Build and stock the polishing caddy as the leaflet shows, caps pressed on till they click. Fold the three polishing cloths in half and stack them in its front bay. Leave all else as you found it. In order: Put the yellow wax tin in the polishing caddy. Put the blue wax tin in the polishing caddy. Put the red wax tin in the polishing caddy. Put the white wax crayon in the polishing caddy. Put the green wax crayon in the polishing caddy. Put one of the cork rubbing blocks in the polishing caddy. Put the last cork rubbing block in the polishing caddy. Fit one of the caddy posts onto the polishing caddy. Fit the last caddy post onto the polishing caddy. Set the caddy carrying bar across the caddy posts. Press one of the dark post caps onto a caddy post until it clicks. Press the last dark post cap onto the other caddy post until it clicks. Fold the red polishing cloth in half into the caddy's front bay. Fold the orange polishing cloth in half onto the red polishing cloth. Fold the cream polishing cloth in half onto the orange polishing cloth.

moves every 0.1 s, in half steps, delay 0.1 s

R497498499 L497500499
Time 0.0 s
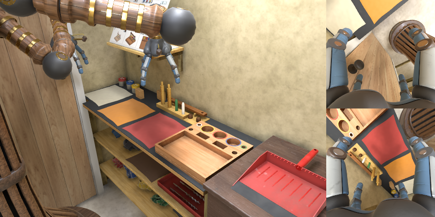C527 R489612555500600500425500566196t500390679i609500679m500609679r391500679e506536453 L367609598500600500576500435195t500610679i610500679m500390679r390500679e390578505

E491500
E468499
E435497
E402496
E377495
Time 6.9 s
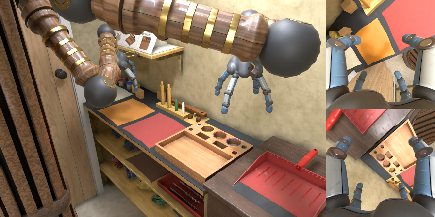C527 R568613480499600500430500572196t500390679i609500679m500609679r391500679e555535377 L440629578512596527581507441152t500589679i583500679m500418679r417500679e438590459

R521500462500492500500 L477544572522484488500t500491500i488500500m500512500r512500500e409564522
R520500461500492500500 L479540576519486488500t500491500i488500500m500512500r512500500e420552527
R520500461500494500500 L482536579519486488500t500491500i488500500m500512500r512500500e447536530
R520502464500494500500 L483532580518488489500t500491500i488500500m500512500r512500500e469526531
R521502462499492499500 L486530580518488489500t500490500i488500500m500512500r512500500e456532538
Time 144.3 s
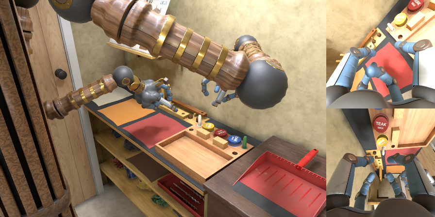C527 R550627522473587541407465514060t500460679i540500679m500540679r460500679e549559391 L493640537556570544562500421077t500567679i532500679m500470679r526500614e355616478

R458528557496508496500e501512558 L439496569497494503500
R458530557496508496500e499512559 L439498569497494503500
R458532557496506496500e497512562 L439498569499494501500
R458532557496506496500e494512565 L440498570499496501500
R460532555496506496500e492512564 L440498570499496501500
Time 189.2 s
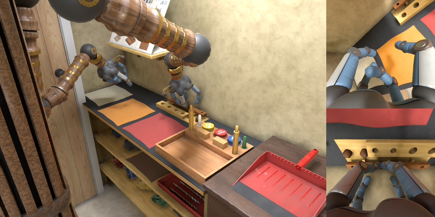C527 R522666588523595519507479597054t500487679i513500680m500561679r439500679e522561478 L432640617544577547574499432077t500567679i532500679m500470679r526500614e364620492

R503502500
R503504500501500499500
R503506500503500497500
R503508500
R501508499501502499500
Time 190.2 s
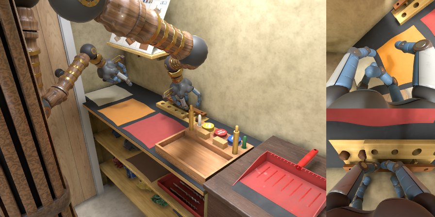C527 R523671589525595520508477597055t500487679i513500680m500561679r438500679e520564479 L432640617544577547574499432077t500567679i532500679m500470679r526500614e364620492

R500508497m499503500
R500508497
R500506497m498502500
R501502499
R501500499m497500500
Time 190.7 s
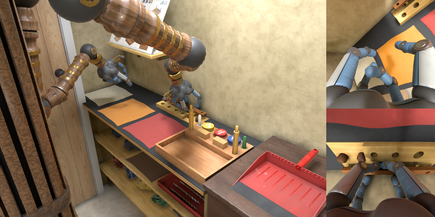C527 R523673589525595520508477597056t500487679i513500680m500563679r438500679e518565479 L432640617544577547574499432077t500567679i532500679m500470679r526500614e364620492

Rm497500500
Rm497499501
hold
Rm498499501
Rm499500500
R500500497m500501499
R500502497m501502498
R500502497500500500500m502504498
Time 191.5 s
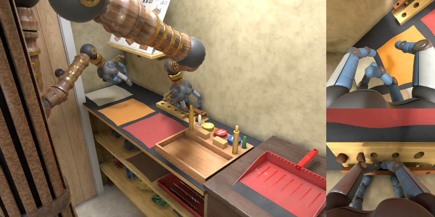C527 R523674589525595520507477597054t500487679i513500680m499561679r438500679e518565480 L432640617544577547574499432077t500567679i532500679m500470679r526500614e364620492

Ri499500499m502505499
Ri498499499m501505500
Rm499503501r499501500
Rm498496502r506501501
Ri498498499r504500501
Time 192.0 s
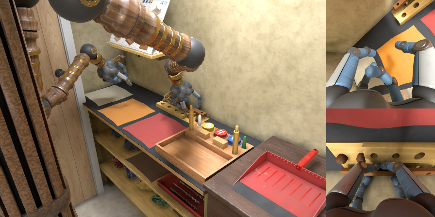C527 R523674589525595520507477597057t500487679i512500679m502564678r438500679e518565480 L432640617544577547574499432077t500567679i532500679m500470679r526500614e364620492

Ri499499500m498496501r504500501
Ri500499500r505500501
Ri501500500r506500500
Ri500500499r506500500
Ri500500499r507500500
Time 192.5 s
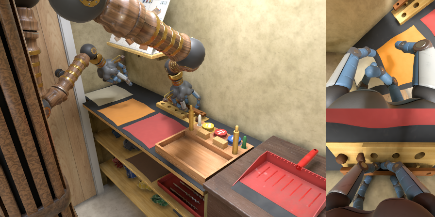C527 R523674589525595520507477597053t500487679i512500679m500560679r445500680e518565480 L432640617544577547574499432077t500567679i532500679m500470679r526500614e364620492

Ri499500500r507499499
hold
Rt500501500i498499500r505499499
hold
hold
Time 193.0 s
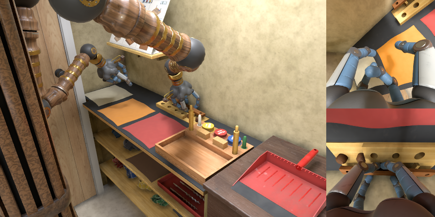C527 R523674589525595520507477597053t500487679i512500679m500560679r449500680e518565480 L432640617544577547574499432077t500567679i532500679m500470679r526500614e364620492

Ri499499500
hold
Ri500500499
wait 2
Rm501495501r495500500
Rt500500499i500499500m501496501r494500500
Rm502496501r494500500
Rm502495501r498500500
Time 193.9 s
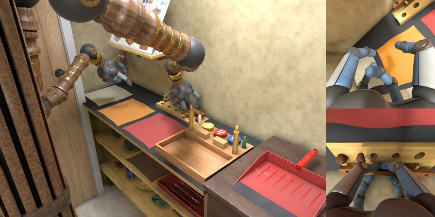C527 R523674589525595520507477597051t500488679i513501679m499559680r447500680e518565480 L432640617544577547574499432077t500567679i532500679m500470679r526500614e364620492

Rr502500500
Ri499499500m502496500
hold
hold
Rt500501500r501500500
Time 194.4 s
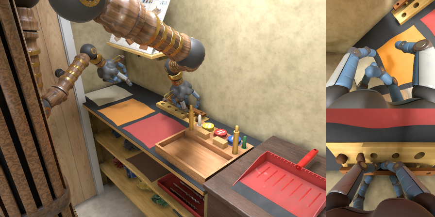C527 R523674589525595520507477597049t500487679i513500679m501556681r446500680e518565480 L432640617544577547574499432077t500567679i532500679m500470679r526500614e364620492

Rr502500500
Rr504499500
hold
Rt500509496i493500497m499491498r507499499
Rt500508498m498493500r505499501
Ri492499496r504498501
Rt500507498i491498495m501497500
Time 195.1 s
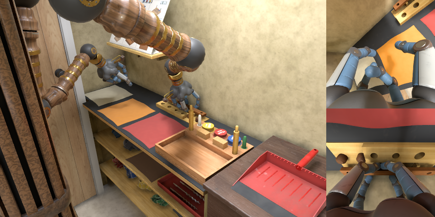C527 R523674589525595520507477597045t500489679i512501679m500554681r448501681e518565480 L432640617544577547574499432077t500567679i532500679m500470679r526500614e364620492

Rt500511495i491499496
Rt500513492i493499496m503498499r503497499
Rt500514491
hold
Rt500502498i494497497
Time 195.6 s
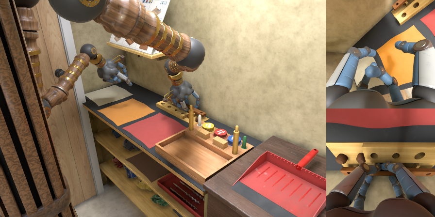C527 R523674589525595520507477597043t500493678i511503679m498556682r447502682e518565480 L432640617544577547574499432077t500567679i532500679m500470679r526500614e364620492

hold
hold
hold
hold
R500496497r504497499
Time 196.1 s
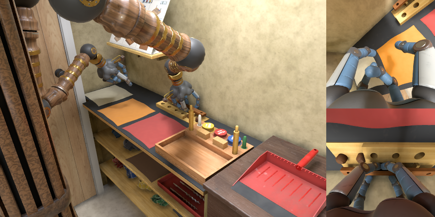C527 R523674589525595520507477597044t500491679i511502679m499555681r447501682e518565480 L432640617544577547574499432077t500567679i532500679m500470679r526500614e364620492

R500494497
R500492497
R498490496
R498486496e504490504
R497484494
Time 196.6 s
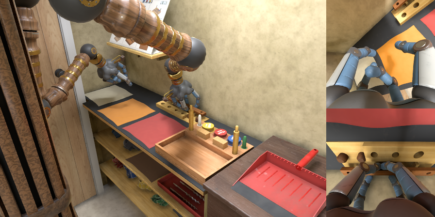C527 R523673589525595520507477597044t500491678i511502679m499554681r448501682e518565479 L432640617544577547574499432077t500567679i532500679m500470679r526500614e364620492

R497482494
R496482493
R497482494
R496486496
R496490496
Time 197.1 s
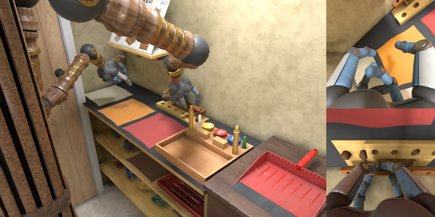C527 R522669588525595520507477597044t500491678i511502679m499554681r448501682e521563478 L432640617544577547574499432077t500567679i532500679m500470679r526500614e364619492

hold
hold
hold
R503488491
R506480484
R509470476
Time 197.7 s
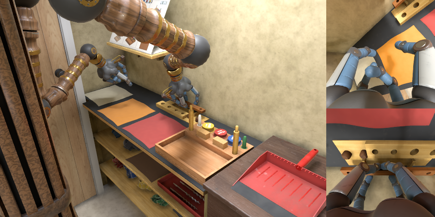C527 R522667588525595520507477597044t500491678i511502679m499554681r448501681e522562478 L432640617544577547574499432077t500567679i532500679m500470679r526500614e364619492

R510462468
R516454460499500501500e540480469
R518450454e544476464
R519450450e544480459
R521452448e541482456
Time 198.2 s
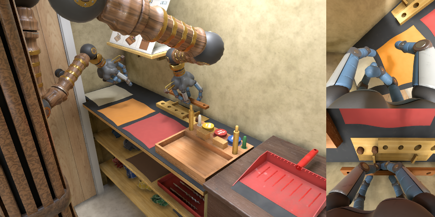C527 R526657579525595520507477597044t500491678i511502679m499554681r448501681e533558468 L432640617544576547574499432077t500567679i532500679m500470679r526500614e364619492

R521456445
R522458444497502500500
R522462441
R523462440497500503500e532482451
R523464440e532478448
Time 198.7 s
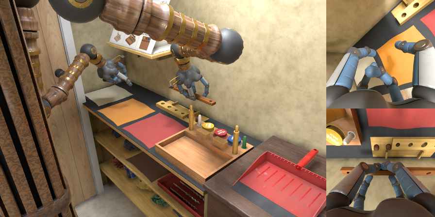C527 R532645564525595519508478597044t500491678i511502679m499554681r448501681e544554454 L432640617544576547574499432077t500567679i532500679m500470679r526500614e364620492

R525464441e529480448
R523468440e525484447
R525470438e522486444
R523474437e521486443
R523478434e519488441
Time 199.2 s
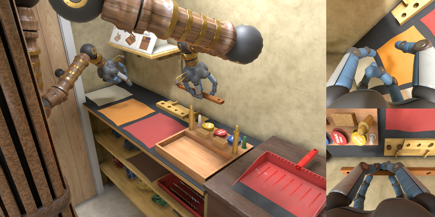C527 R538636548524595519508478597044t500491678i511502679m499554681r448501681e552549437 L432640617544576547574499432077t500567679i532500679m500470679r526500614e364619492

R522482433e515490443
R520488431499502501500e513490439
R520492431
R520496431499500501500
R522496433
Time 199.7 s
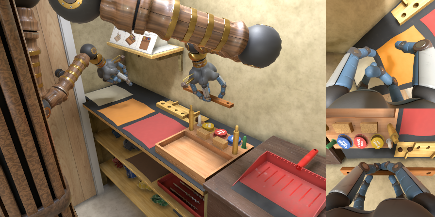C527 R545632530524595519509479597044t500491678i511502679m499554681r448501681e556546418 L432640617544577547574499432077t500567679i532500679m500470679r526500614e364620492

R522496433497500500500
R520496431e503484440
R517496431e501484438
R510496430499500501500e498486435
R502498431
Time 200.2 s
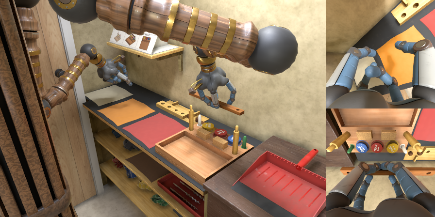C527 R551632511523596518509480598044t500491678i511502679m499554681r448501681e557543399 L432640617544576547574499432077t500567679i532500679m500470679r526500614e364620492

R489498441
R476500453
R472502466
R472504477
R480502487
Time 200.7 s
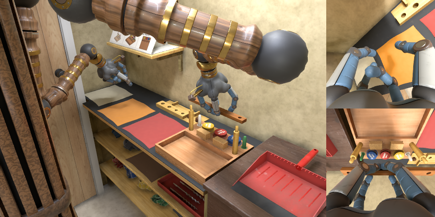C527 R547632496523596518509480598044t500491678i511502679m499554681r448501681e554543385 L432640617544576547574499432077t500567679i532500679m500470679r526500614e364620492

R486500492
R491500495
hold
hold
hold
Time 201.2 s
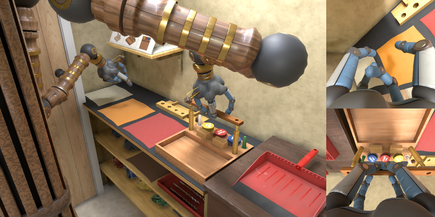C527 R544633494523596517509480598044t500491678i511502679m499554681r448501681e554544383 L432640617544577547574499432077t500567679i532500679m500470679r526500614e364620492

hold
hold
R496498502
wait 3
R499500499
R501504499500498503500
R504506498
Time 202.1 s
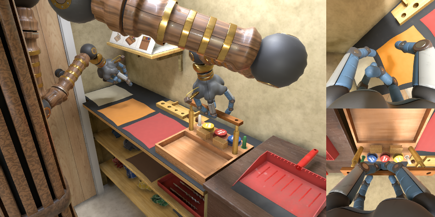C527 R544633494522596517509481598044t500491678i511502679m499554681r448501681e554544384 L432640617544577547574499432077t500567679i532500679m500470679r526500614e364620492

R503508500500498503500
R499508499
R496504499
R497502500e503496506
R497502500
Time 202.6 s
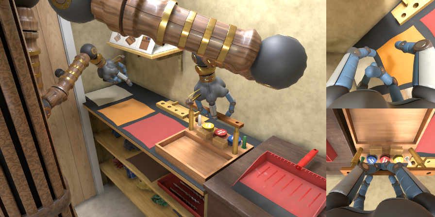C527 R545635494520596517508481598044t500491678i511502679m499554681r448501681e553545383 L432640617544577547574499432077t500567679i532500679m500470679r526500614e364620492

R497502500
R497502500
R499502499
R499502499
R497502500
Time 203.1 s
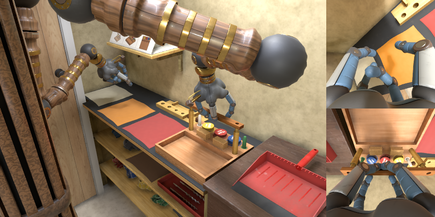C527 R545637494520596517508481598044t500491678i511502679m499554681r448501681e554544384 L432640617544577547574499432077t500567679i532500679m500470679r526500614e364620492

R497502500
R497502500
hold
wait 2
R499500499
R500502500
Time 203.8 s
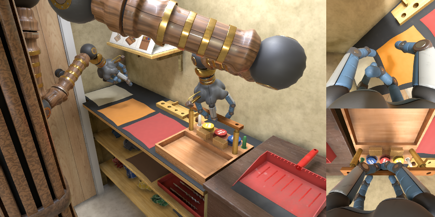C527 R545637494520596517508481598044t500491678i511502679m499554681r448501681e553545384 L432640617544577547574499432077t500567679i532500679m500470679r526500614e364620492

R499506501
R497506500
R497506497
R499506499
R497506500
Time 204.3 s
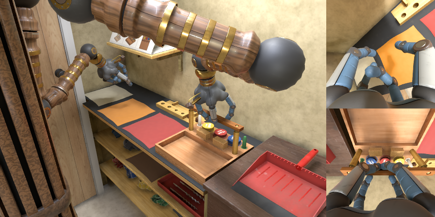C527 R545639494520596517508481598044t500491678i511502679m499554681r448501681e553546384 L432640617544577547574499432077t500567679i532500679m500470679r526500614e364620492

R497506500
R496506499
R496504499
R497504500
hold
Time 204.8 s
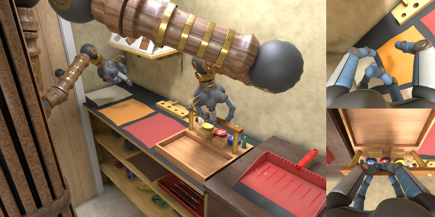C527 R545641494520596517508481598044t500491678i511502679m499554681r448501681e553547384 L432640617544577547574499432077t500567679i532500679m500470679r526500614e364620492

R499502499
hold
R497500500
hold
hold
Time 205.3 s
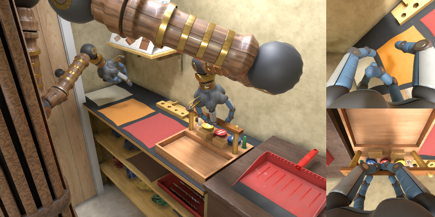C527 R545642494520596517508481598044t500491678i511502679m499554681r448501681e552548384 L432640617544577547574499432077t500567679i532500679m500470679r526500614e364620492

hold
Rt500495500i504498500m500506500r493500500
Rm500507500
Rt500495500m500507500r493500500
Rt500495499i504500500m500505499r494500499
Rt500495500i504500501m501502499
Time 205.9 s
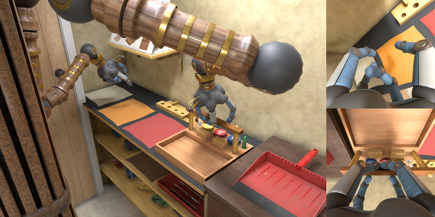C527 R545642494520596517508481598055t500486678i515500679m499560681r441501681e552548384 L432640617544577547574499432077t500567679i532500679m500470679r526500614e364620492

Rt500495499i504500500m501502498r497499498
Rt500493501i504500500m501500498
Rt500494501i504500500r500499499
Ri504500500
Ri504500500
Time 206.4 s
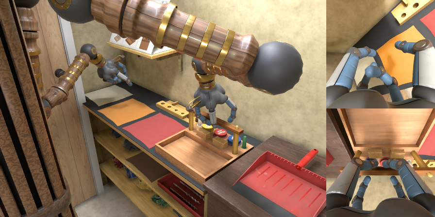C527 R545642494520596517508481598066t500476679i520500679m500562679r438500679e552548384 L432640617544577547574499432077t500567679i532500679m500470679r526500614e364620492

Ri504500500m500501500
hold
hold
R499494499
R499488499
R497480500
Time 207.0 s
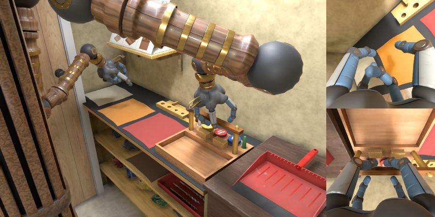C527 R545642494520596517508481598067t500476679i525500679m500562679r438500679e552548384 L432640617544577547574499432077t500567679i532500679m500470679r526500614e364620492

R497476500
R499470499
R499466499
R497478500
R497492500
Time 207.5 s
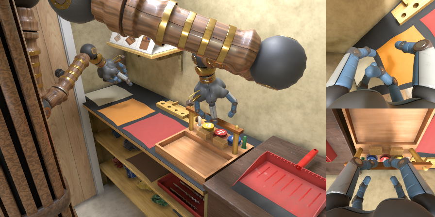C527 R545635494520596517508481598067t500476679i525500679m500562679r438500679e553544383 L432640617544576547574499432077t500567679i532500679m500470679r526500614e364620492

hold
hold
R499494513500502500500t500497500i503500500m500497500r504500499
R500488527499504501500m500492500r509500499e510494536
R500484544497504503500t500497500m500488500r513500500
